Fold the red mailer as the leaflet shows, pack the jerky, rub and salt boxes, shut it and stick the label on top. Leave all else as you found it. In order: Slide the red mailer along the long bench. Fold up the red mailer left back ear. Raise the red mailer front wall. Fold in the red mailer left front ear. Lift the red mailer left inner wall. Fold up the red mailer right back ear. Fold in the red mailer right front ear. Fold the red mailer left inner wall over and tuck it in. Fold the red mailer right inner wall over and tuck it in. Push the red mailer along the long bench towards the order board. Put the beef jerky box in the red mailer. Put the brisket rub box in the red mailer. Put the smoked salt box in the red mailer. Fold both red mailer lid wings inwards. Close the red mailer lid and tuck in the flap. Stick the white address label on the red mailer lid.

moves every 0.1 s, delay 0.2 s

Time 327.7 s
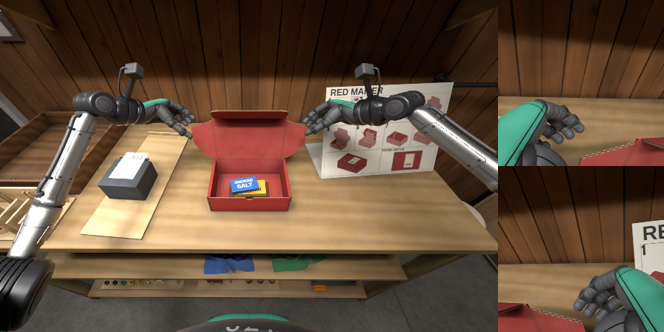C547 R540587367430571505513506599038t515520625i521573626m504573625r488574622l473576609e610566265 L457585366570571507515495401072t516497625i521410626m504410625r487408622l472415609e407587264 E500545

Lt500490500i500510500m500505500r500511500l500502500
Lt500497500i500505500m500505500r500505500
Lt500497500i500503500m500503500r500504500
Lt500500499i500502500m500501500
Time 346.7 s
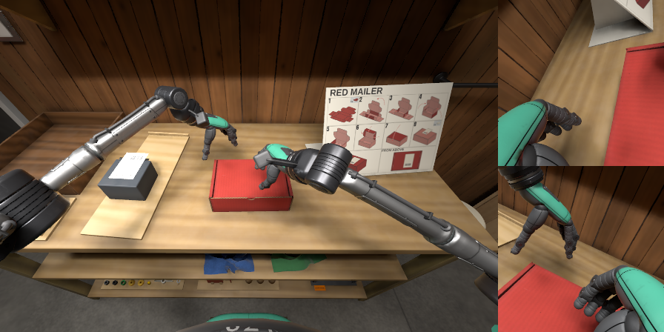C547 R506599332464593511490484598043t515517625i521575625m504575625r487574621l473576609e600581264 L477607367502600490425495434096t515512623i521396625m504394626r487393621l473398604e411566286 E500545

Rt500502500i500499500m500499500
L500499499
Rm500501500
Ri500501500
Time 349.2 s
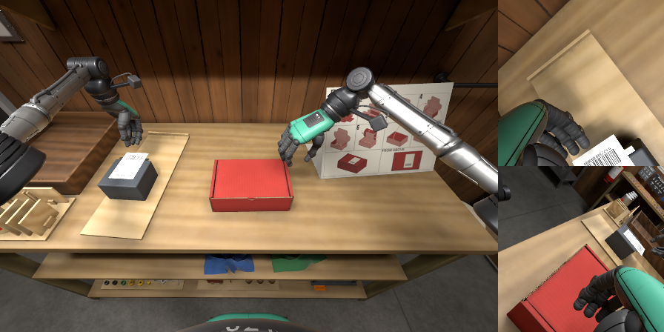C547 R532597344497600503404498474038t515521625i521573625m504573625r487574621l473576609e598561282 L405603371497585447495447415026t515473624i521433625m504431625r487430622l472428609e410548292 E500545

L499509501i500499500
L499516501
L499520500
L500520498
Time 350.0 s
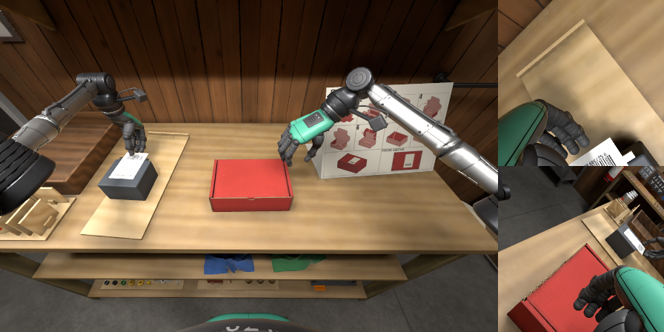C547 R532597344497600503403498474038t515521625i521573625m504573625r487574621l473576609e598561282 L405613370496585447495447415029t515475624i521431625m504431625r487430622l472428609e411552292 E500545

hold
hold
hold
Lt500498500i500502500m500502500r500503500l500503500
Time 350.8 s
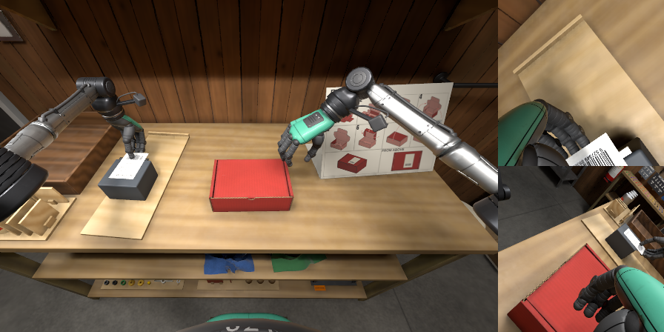C547 R532597344497600503403498474038t515521625i521573625m504573625r487574621l473576609e598561282 L405614369496585447495447415024t515473624i521433625m504434625r487434622l472431609e409553290 E500545

Lt500497500i500505500m500504500r500505500l500505500
Lt500497500i500505500m500504500r500505500l500505500
Lt500497500i500505500m500504500r500505500l500505500
Lt500497500i500505500m500504500r500505500l500505500
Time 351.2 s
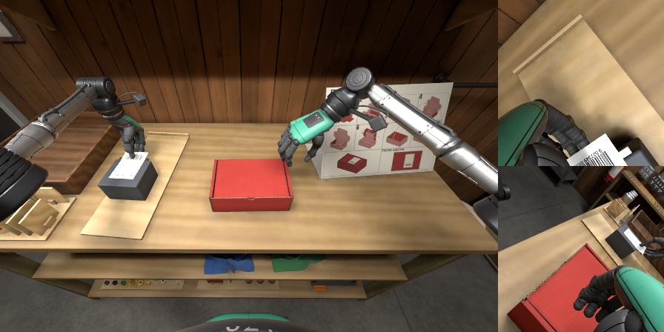C547 R532597344497600503403498474038t515521625i521573625m504573625r487574621l473576609e598561282 L405614369496585447495447415015t515469624i521439625m504438625r487440622l472437609e409553290 E500545

Lt500496500i500505500m500504500r500505500l500505500
Lt500501500i500505500m500504500r500505500l500505500
Li500507499m500504500r500504500l500505500
Li500502499m500504500
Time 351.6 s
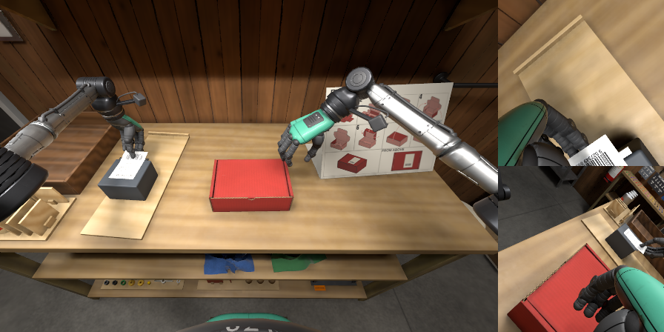C547 R532597344497600503403498474038t515521625i521573625m504573625r487574621l473576609e598561282 L405614369496585448495447415009t515467624i521443626m504443625r487445622l472443609e409553290 E500545

Lm500504500
Lt501491498i500505498m500500499r500503500l500503500
Lt502476492i499513496m500503498
Lt504465484i498521491m500507496
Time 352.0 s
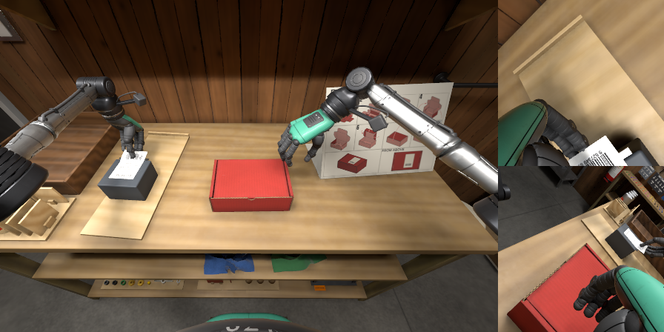C547 R532597344497600503403498474038t515521625i521573625m504573625r487574621l473576609e598561282 L405614369496585447495447415006t515468624i521445625m504448625r487449622l472447609e409553290 E500545

Lt504466483i498522490m500508496
L500502499500501500500t504468484r500501500l501501500
L500504500t505467484i498517492m501506497r500502500
Lt505467483m501507497
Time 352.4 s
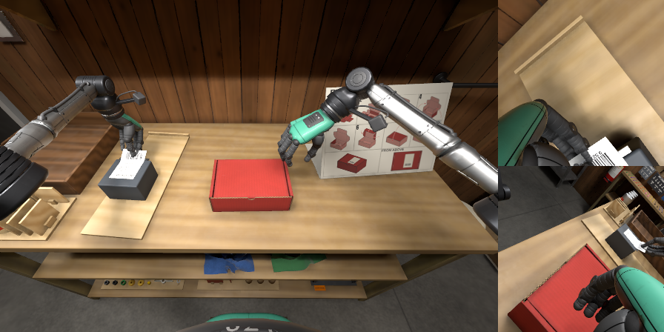C547 R532597344497600503403498474038t515521625i521573625m504573625r487574621l473576609e598561283 L404613369496585447495447415000t515462623i521451624m503450623r487452622l472450609e409553291 E500545

Lt505466482i499518491
L500503501i498519490m501507496
L499497501
L499488500e492494497
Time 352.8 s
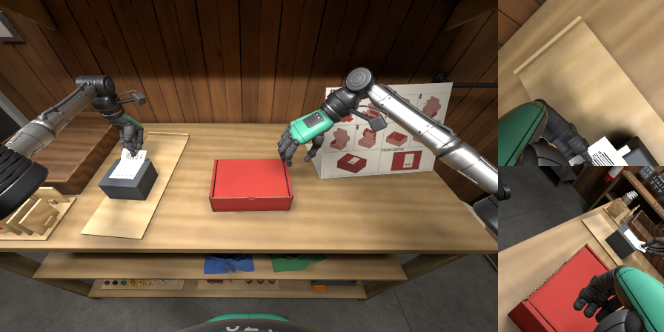C547 R532597344497600503403498474038t515521625i521573625m504573625r487574621l473576609e598561283 L405613369496585447495447415000t515462623i520451624m503450624r487453622l473451609e409553291 E500545

L500476498e485491494
L500466495t505466482i497520491m501510495
L500463491
L499461489t505468483i497521490
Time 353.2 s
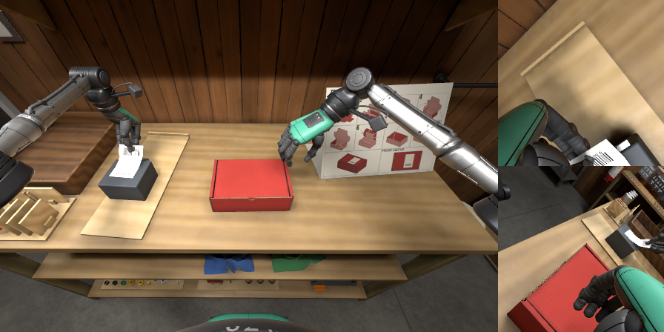C547 R532597344497600503403498474038t515521625i521573625m504573625r487574621l473576609e598561282 L405606367496585447495447415000t515459622i521451625m504449624r487453622l473451609e406550289 E500545

L499461489t505468482i497521489m499512493
L500463490
L500478494499500499500
L500492498
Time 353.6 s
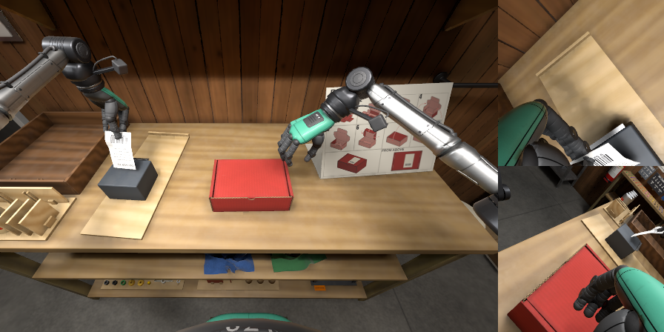C547 R532597344497600503403498474038t515521625i521573625m504573625r487574621l473576609e598561283 L404589363496585448495448415000t515460623i521452625m506449624r487453622l473451609e399547285 E500545

hold
hold
R500501501 L517500498500514500500
R500502503 L535500496500528500500
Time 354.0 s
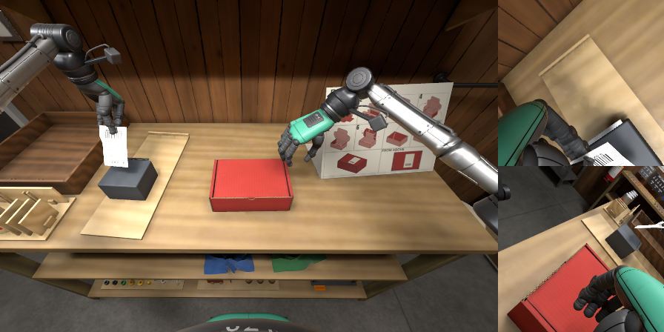C547 R532597344497600503403498474038t515521625i521573625m504573625r487574621l473576609e598561282 L404585362496585447494447415000t515460623i521451625m505449624r487453622l473451609e398545285 E500545

R500503504 L542501495500533501500
R500503505 L541500494500534500500
R500502505 L541500493500534500500e507501505
R499502504 L540501493499533500500
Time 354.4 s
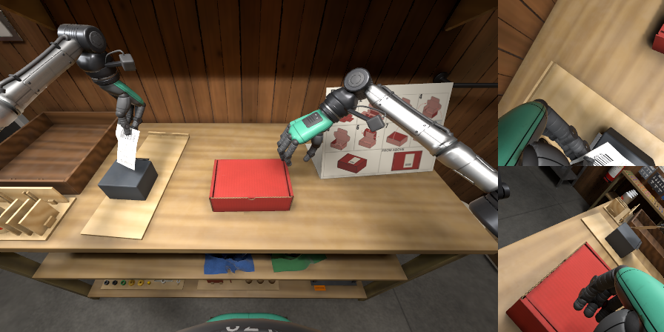C547 R532598346497600503403498474038t515521625i521573625m504573625r487574621l473576609e597562283 L418585361476585453462447424000t515460623i521451625m505449624r487453622l473451609e399546286 E500545

R499502504 L540501493499533500500
R500503504 L540501493500533500500
R500503504 L540500493500533499500t507467482i498520490m500513492
R500503504 L539500492500533499500
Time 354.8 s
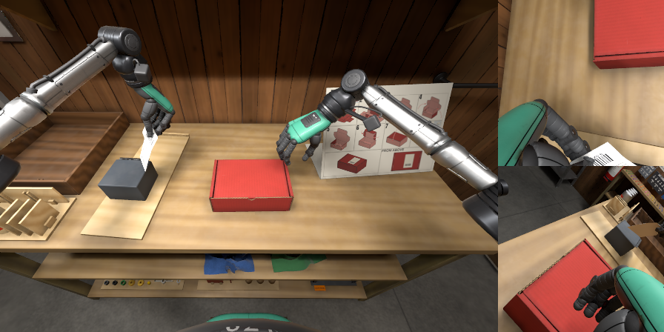C547 R532600348497600503403498474038t515521625i521573625m504573625r487574621l473576609e595562284 L435586358455584471430446453000t515460623i521451625m505449624r487453622l473451609e404548289 E500545

R500502504 L538500492500533500500
R499502504 L538500492499533500500i498521489m502511493
R499502504 L538500492500533500500
R499503504 L538500492500533500500e516498508
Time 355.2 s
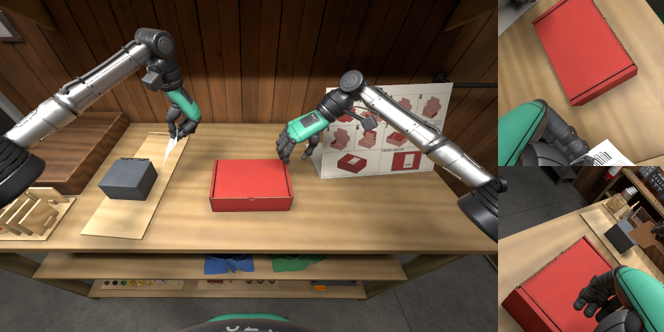C547 R532601350497600503403498474038t515521625i521573625m504573625r487574621l473576609e594562285 L451586356447585496416447493000t515460623i521451625m503451623r487453622l473451609e410549292 E500545

R500503504e499497503 L537500492500533500500t506467482m503509495e517496508
R500502504 L536500493500533500500
R500501505 L536500493500533500500
R499503504 L537501492500533500500m501511493
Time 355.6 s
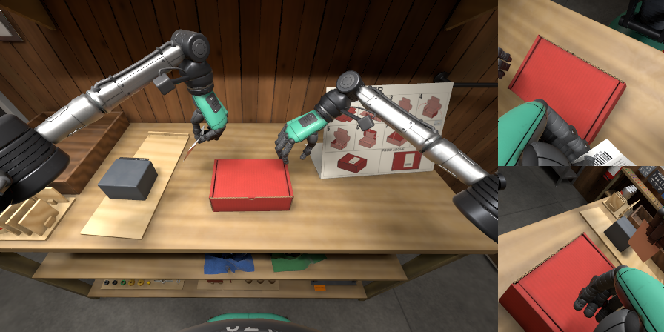C547 R532602351497600503404498474038t515521625i521573625m504573625r487574621l473576609e593561286 L468586354451584523423446535000t515460623i521451625m503450624r487453622l473451609e417548295 E500545

R499503504 L536500493500533500500
R499503504 L536500493500533500500
R499503504 L535500494499533500500
R499502504 L535500494499533500500e521489505
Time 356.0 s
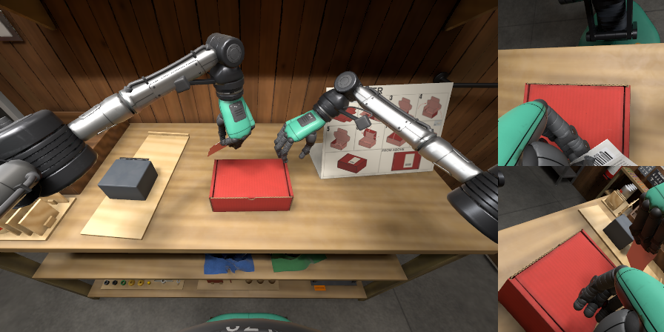C547 R531603354497600503403498474038t515521625i521573625m504573625r487574621l473576609e591561288 L484586352468584544450446568000t515460623i521451625m505450624r487453622l473451609e426548299 E500545

R499502504 L535500494500533500500e520485505
R499502504 L532499495501530499500e519489504
L520500497500519500500
L507500499500507500500
